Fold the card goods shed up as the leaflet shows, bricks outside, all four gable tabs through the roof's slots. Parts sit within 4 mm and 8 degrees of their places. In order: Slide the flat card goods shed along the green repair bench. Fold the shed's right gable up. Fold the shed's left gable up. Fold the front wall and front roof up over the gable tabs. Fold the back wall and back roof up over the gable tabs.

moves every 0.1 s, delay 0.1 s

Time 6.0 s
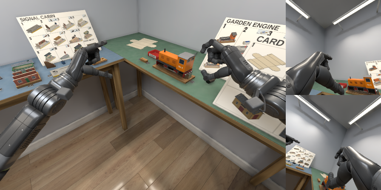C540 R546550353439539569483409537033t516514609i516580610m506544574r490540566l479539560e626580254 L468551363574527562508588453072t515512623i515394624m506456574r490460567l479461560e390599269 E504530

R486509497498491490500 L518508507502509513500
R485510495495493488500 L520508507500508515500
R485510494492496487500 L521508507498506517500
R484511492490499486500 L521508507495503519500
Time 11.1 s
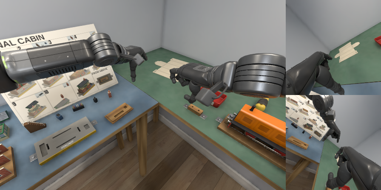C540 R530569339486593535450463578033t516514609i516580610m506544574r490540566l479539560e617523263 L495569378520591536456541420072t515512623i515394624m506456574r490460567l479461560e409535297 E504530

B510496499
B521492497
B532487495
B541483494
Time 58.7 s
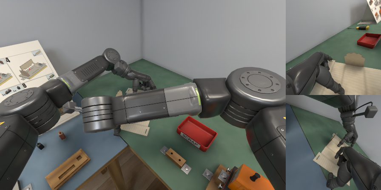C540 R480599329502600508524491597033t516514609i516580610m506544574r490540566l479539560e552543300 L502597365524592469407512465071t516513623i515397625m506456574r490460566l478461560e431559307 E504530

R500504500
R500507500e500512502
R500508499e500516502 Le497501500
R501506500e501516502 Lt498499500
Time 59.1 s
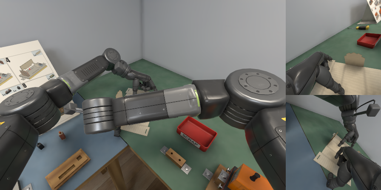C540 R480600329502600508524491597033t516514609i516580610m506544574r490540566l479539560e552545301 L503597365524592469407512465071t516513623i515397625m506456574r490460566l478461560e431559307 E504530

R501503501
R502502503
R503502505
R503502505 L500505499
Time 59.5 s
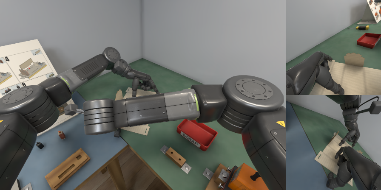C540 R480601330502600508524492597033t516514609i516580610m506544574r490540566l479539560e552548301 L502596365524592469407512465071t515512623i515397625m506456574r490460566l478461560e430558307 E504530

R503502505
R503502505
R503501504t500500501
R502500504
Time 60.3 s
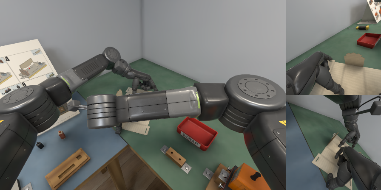C540 R481600332502600508524492597035t516512610i516580610m506544574r490540566l479539560e553548301 L503596365524592469407512465071t515513623i515397625m506456574r490460566l478461560e431558307 E504530

R504479504506503500500t499504498 Lt498498500
R505476505511505501500
R506476507515507502500
R507477509516508502500t499504498 Lt499497500
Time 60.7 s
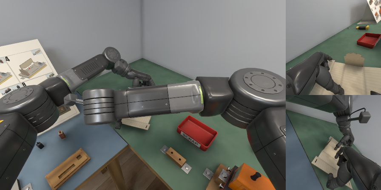C540 R482593333502599515527485595034t515513610i516580610m506544574r490540566l479539560e553543301 L503596365524592469407512465071t515512623i515397624m506456574r490460566l478461560e431558307 E504530

R508479511516508502500 Lt499496500
R508480513516508502500
R509483514515508502500 Lt499496501
R509485515515507502500 Lt499496501
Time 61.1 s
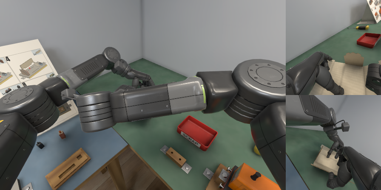C540 R483585337501594533536468588032t515515608i516580610m506544574r490540566l479539560e552539300 L502596365523592469407512465070t515512622i515397624m506456574r490460566l478461560e431558307 E504530

R509488516514507502500t500500501
R508490516513506502500t500499501
R508493515513506501500
R508495514512506501500t501499501e497506501 Lt498496501
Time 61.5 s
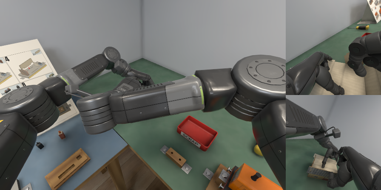C540 R487579345503585552546452575031t515516608i516580610m506544574r490540566l479539560e551537299 L502596365523592469407511465071t516512622i515396624m506456574r490460566l478461560e431558307 E504530

R507497513511505501500e497507501
R506499512509504501500
R505501510506502501500 Lt497496501
R504502509t500499500e502510502
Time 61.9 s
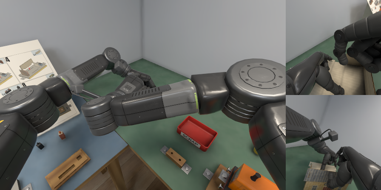C540 R489578351506576564552443563032t515514609i516580610m506544574r490540566l479539560e550539299 L502597365523592469407512465071t516512622i515396624m506456574r490460566l478461560e431558307 E504530

R504503508e504512502
R504504507e503512502
R503504505e502507501
R502504504e500506501
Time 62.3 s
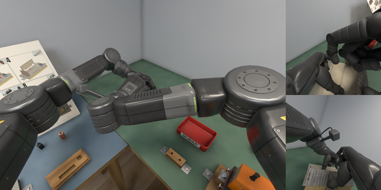C540 R491579355506575566552442562033t515514608i516580610m506544574r490540566l479539560e551543300 L502597365523592469407512465071t515512623i515396624m506456574r490460566l478461560e431558307 E504530

R502504504t500500501
R502504503
R502503502
R502503502
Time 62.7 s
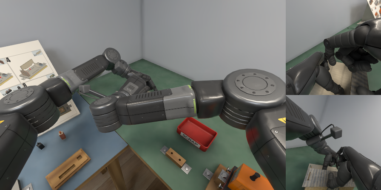C540 R491580356506575566552442562033t515514609i516580610m506544574r490540566l479539560e552544301 L502597365523592469407511465070t515511623i515396624m506456574r490460566l478461560e431558307 E504530

R502505502t500499501
R502505502
hold
Rt500497502
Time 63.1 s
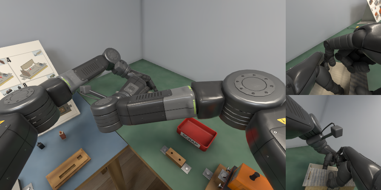C540 R491581357506575566552442562031t516516608i516580610m506544574r490540566l479539560e552545301 L502597366523592469407512465070t515511623i515396624m506456574r490460566l478461560e431558308 E504530

hold
hold
Rt499496503 Lt499497500
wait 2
R502504502
Rt499495503e497497500
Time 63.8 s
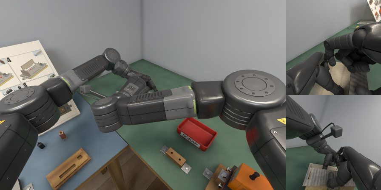C540 R491581357505575566552442562031t516515608i516580610m506544574r490540566l479539560e552545301 L502597366523592469407512465070t515511622i515396624m506456574r490460566l478461560e431558308 E504530

Re493485498
Rt499494503e489473495 Lt499497501
R502504502e486468492
Re485470491
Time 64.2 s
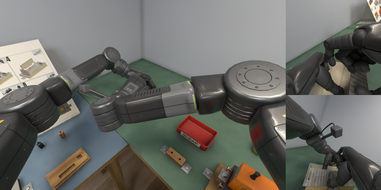C540 R491581357505575566553442562031t515515608i516580610m506544574r490540566l479539560e550538300 L502596366523592469407511465070t515511622i515396624m506456574r490460566l478461560e431558308 E504530

Rt500494503e485474491
Rt500494503
R502505502500501499500
Rt499493503
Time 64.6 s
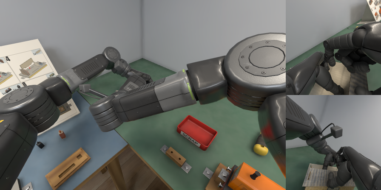C540 R491580357505575566553442562032t515515609i516580610m506544574r490540566l479539560e545527297 L502596366523592469407512465071t514512623i515396624m506456574r490460566l478461560e431558308 E504530

hold
hold
Lt500497500
Rt500493502
hold
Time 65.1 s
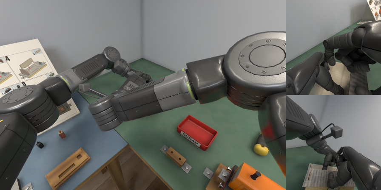C540 R491580356506575566553442562032t515515609i516580610m506544574r490540566l479539560e545527296 L502596365523592469407512465070t515511623i515396624m506456574r490460566l478461560e431558308 E504530

Rt500492502
Lt500496501
hold
hold
Lt500496501
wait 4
Rt500492502 Lt500497500
hold
hold
hold
Rt501493501
hold
hold
R501499496500499499500t501504498i501495498e504502501 L502498500
R504492491498499499500t501505498e512502502 L502489501
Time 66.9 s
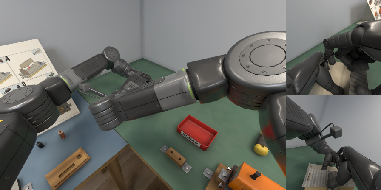C540 R491580357506575566553442562033t516514609i516580610m506544574r490540566l479539560e545527296 L502596365523592469407512465070t515511622i515396624m506456574r490460566l478461560e431558308 E504530

R516484487493496499500t500506498e531496501 L500475501502498498500
R529479485488493499500i500499499 L496464499504496499500t500502501
R535477486485491499500t499503499i500495498m500500499r500500499l500500499 L492456497505495499500t500503501
R533482490484491499500t500501500i500499500m499500500r499500500l501500500e552492491 L488457495506494499500t500503500
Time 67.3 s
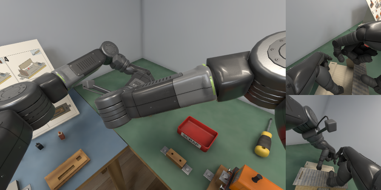C540 R497576352504581558548448570026t517519607i517575608m506544574r490540566l479539560e557525295 L502588365525592471408514463068t515509623i515396624m506456574r490460566l478461560e428554306 E504530

R528489503484491498500t500502499i500497499m500500499r500500499e546502493 L479466491507493498500
R522497516484491498500t501500500i500502501m500500501r500500501l500500501e533506495 L470478485507492498500
R516504529484491498500 L462487478508491498500
R511509535484491499500 L458492473508490498500
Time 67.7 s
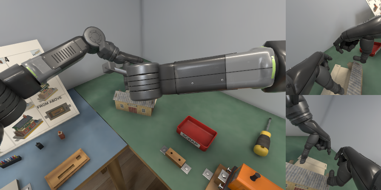C540 R508572352499592539537464586022t516521606i517572607m506544574r490540566l479539559e575523292 L493575363529594483412519456071t515512623i515396624m506456574r490460566l478461560e412548301 E504530

R507513538484491499500t500499500 L459498471508490499500
R506514538485491499500 L464501471509490499500e451499462
R502518531487492499500 L479512469509491499500
R498521524489494499500 L493523467508491499500
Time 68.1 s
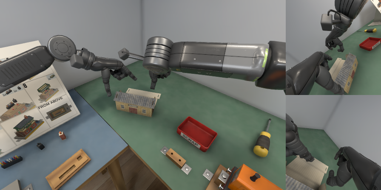C540 R512577367498599516525485596024t517520606i517574608m506544575r490540566l478539560e576529295 L478573353532595500420527446071t515512623i515396624m506456574r490460566l478461560e389548286 E504530

R493523518492495499500 L503529466507492499500
R490525512494496500500 L506529470506493499500
R488527509494496500500 L506523480504496499500
R487527508494497499500 L504515491
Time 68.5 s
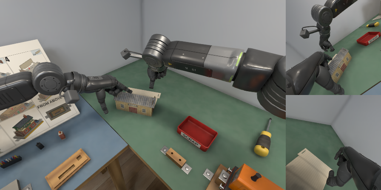C540 R510585374498600504518497598024t517520606i517574608m506544575r490540566l478539560e568536298 L476582342533594512427534441071t515512623i515396624m506456574r490460566l478461560e379550275 E504530

R487527508495497499500 L502511498
R488526507495497500500 L501510499500500500500
R493516504497498500500 L501506499
R497505501499499500500
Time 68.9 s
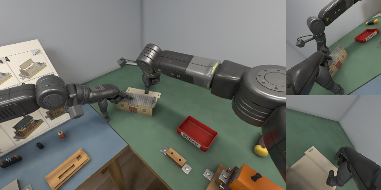C540 R504597377499600494513506599024t517520606i517574608m506544575r490540566l478539560e559543300 L477589339534593516429536440072t515512623i515395624m506456574r490460566l478461560e378552274 E504530

hold
hold
hold
hold
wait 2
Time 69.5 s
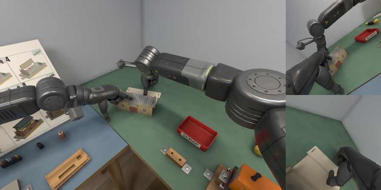C540 R503599378499600493512507599024t517520606i517574608m506544575r490540566l478539560e557544300 L477589339534592517429537440072t515512623i515395624m506456574r490460566l478461560e378552274 E504530

Li501501500
hold
hold
R501499499
hold
hold
L501501499
Li499499499
hold
Li499498499
R501499499
hold
hold
Li500498499
hold
Li500497498
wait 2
Li499496498
hold
Li499495497
hold
Li500496498
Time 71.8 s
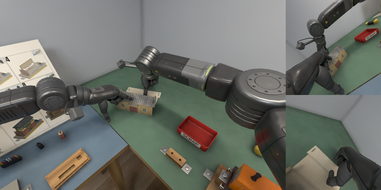C540 R503599378499600493512507599024t517520606i517574608m506544575r490540566l478539560e557544300 L477590339534593516429537440072t515512623i515394623m506456574r490460566l478461560e378552274 E504530

Li500496498
hold
Li500496498
hold
R501501499 L501500499
R502504499 L501501499
R502508499 L501502499i501497498
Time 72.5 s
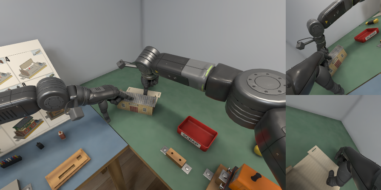C540 R503599378499600493512507599024t517520606i517574608m506544575r490540566l478539560e557544300 L477590339534593516429536440073t515512623i515392623m506456574r490460566l478461560e378552274 E504530

R502508498
R501506497
R500502497
R500502495
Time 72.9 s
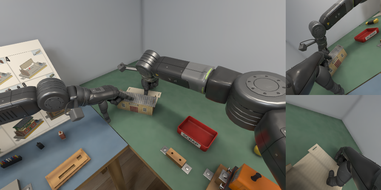C540 R503602378499600493512507599024t517520606i517574607m506544575r490540566l478539560e558546301 L477590339534593516429537440073t515512623i515391622m506456574r490460566l478461560e378552274 E504530

R499502494i500499500 Li500498499
R499501494
R499501493 Li500499499
R499501493i499499501 Li500499499
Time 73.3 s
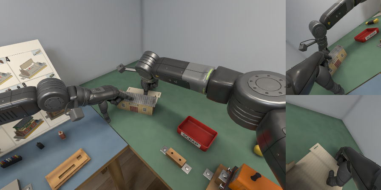C540 R503602376499600494512506599024t517520606i517575607m506544575r490540566l478539560e558545301 L477590339534593516429537440073t515512623i515391622m506456574r490460566l478461560e378552274 E504530

R499501494
R499499494
R499496495499499500500i500496500
R500492495i500495500
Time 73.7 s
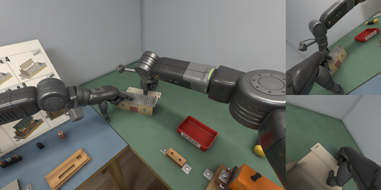C540 R503602375499600494512506599026t517520606i516578608m506544575r490540566l478539560e559545300 L477590339534593516429537440073t515512623i516392623m506456574r490460566l478461560e378552274 E504530

R499486496i501493499 Li499499499
R499482495499499500500
R498480493497498500500i501492498
R497479491496498501500i501492497 Li499498498
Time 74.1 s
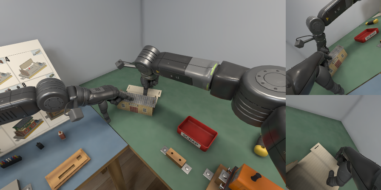C540 R503596374500600493511507599026t517519606i516577609m506544575r490540566l478539560e560542300 L477590339534592517429537441073t515512623i516393623m506456574r490460566l478461560e378552274 E504530

R496478489495497501500i501491497
R496479486495497501500
R495481484495497500500i501493498 Li498497498
R495483482495497500500
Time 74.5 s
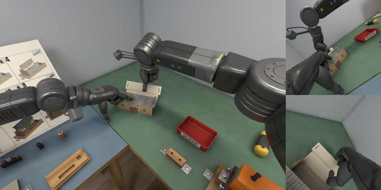C540 R502588371499599487508513599024t517519606i517573607m506544575r490540566l478539560e560538299 L477590339534592517429537441072t515512623i516393623m506456574r490460566l478461560e378552274 E504530

R494486481495497500500
R494489480496497501500
R494492479496498501500i500499501 Li499497498
R495493480496498500500 Li499497498
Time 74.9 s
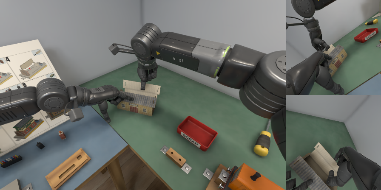C540 R499583364499598481505519598022t517520606i517569606m506544575r490540566l478539560e561535299 L477590339534592517429537441073t515512623i515393623m506456574r490460566l478461560e378552274 E504530

R495494480497498500500i499502502 Li499497498
R495495481498499500500i499502501
R497498482i499503501
R497500485
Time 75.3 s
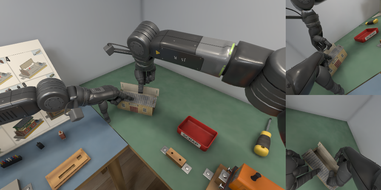C540 R497581356500598478503522597023t517520606i517571608m506544575r490540566l478539560e563533298 L477590339534593516429537440073t515512623i515392623m506456574r490460566l478461560e378552274 E504530

R498502487i500502500
R498502489i500501500
R498503491
R498504493
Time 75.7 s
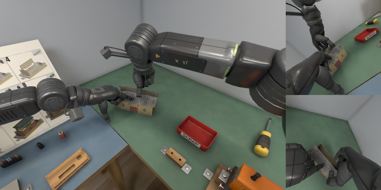C540 R496582351500598478503522597025t517520606i516575608m506544575r490540566l478539560e564532298 L477590339534593516429537440073t515512623i515392623m506456574r490460566l478461560e378552274 E504530

R499504494
R499504494i500498500 Li499498498
R500504495
R500504496
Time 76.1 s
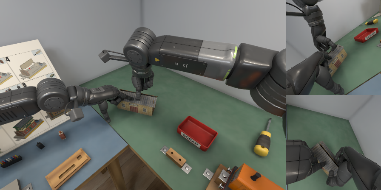C540 R495583349500598478503522597025t517520606i516575608m506544575r490540566l478539560e565533298 L477590339534593516429537440073t515512623i515392623m506456574r490460566l478461560e378552274 E504530

R500504496
R500505495
R500505496
R500506497 Li499498498
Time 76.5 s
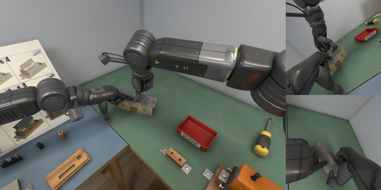C540 R495584349499598479503521598025t517520606i516575607m506544575r490540566l478539560e565533298 L477590339534593516429537441073t515512623i515392623m506456574r490460566l478461560e378552274 E504530

Ri500497502
hold
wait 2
R501497499i500498503 L499495496
R503490500499499500500t499497500i499503503 L497489493i500498498e498492496
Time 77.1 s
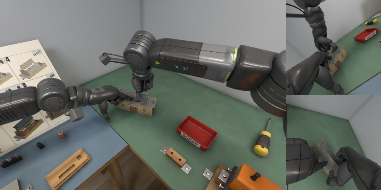C540 R495584349499598479504521598024t517520606i517574606m506544575r490540566l478539560e565533298 L477590339534592517429537441073t515512623i515392623m506456574r490460566l478461560e378552274 E504530

R508484496504500501500t498491507i498511510 L494483492500499500500
R515480490510500501500t498488513i498517515 L491479492501498500500i501500500
R520480483514500502500t499485516i500514514 L488479492501497499500
R522481479516501502500t501488511 L486479493501497499500
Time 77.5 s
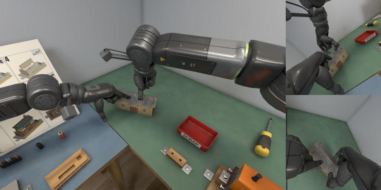C540 R498580347499599484503516599037t515512613i514584618m506544575r490540566l478539560e570530296 L475585336534593517429537439072t515512623i515395624m506456574r490460566l478461560e376550270 E504530

R523482478517501502500t503492505i501504502 L485480494501497498500i500498499
R522482479517501502500t501497501 L484480495
R522482479517500502500 L484480494501498499500i500497499
R522482478517500502500t498500500e527489482 L485480494501497499500
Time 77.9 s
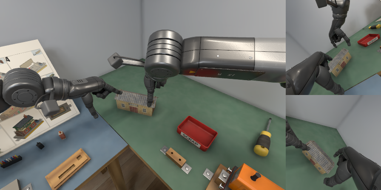C540 R506572341496600508504492600054t517500624i515593625m506544575r490540566l478539560e584525290 L468577334535592520433539437070t515512623i515398625m506456574r490460566l478461560e372549264 E504530

R523483478517501502500 L485480494502497498500
R522484480515501502500 L486482495501497498500
R514490487509501501500 L491488497
R505495495504500500500
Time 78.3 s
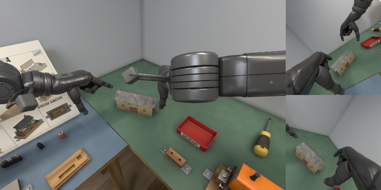C540 R515566334493595531505469595054t515499624i515594625m506544575r490540566l478539560e596522283 L462570333537590523436542435071t515512623i515396624m506456574r490460566l478461560e369549257 E504530

R501499499
hold
hold
hold
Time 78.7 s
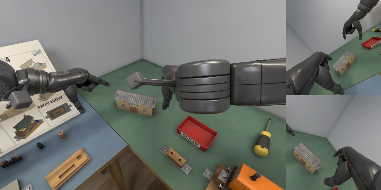C540 R516565332493594535505466594054t515500624i515594625m506544575r490540566l478539560e597521282 L461569332537590523437542435071t515512623i515396624m506456574r490460566l478461560e369549257 E504530

R501499499
hold
hold
hold
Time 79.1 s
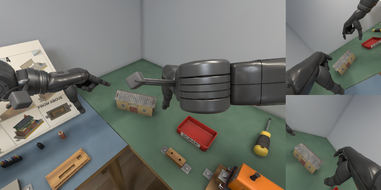C540 R516565332493594535505466594054t515500624i515594625m506544575r490540566l478539560e597521282 L461568332537590523437542435071t515512623i515396624m506456574r490460566l478461560e369549257 E504530

hold
hold
hold
hold
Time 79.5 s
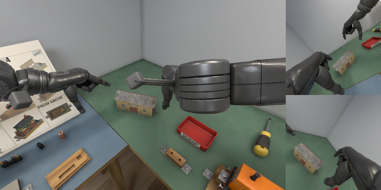C540 R516565332493594535505466594054t515500624i515594625m506544575r490540566l478539560e597521282 L461568332537590523437542435071t515512623i515396624m506456574r490460566l478461560e369549257 E504530

hold
hold
hold
hold
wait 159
done
